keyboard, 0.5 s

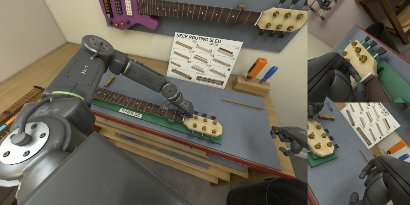R 437 435 152, -1 100 0, -2 0 100, 18, tips 14 18 91, 14 60 91, 6 36 62, -8 34 56, -18 32 50. L 159 546 328, 8 100 1, -93 7 35, 0, tips 15 -30 91, 16 -44 92, 6 -38 53, -8 -36 47, -18 -35 43. Base. Head 33 52. Camera 617, 0 79 61, 100 0 0

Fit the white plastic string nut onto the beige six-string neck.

L> a2 r1 w1
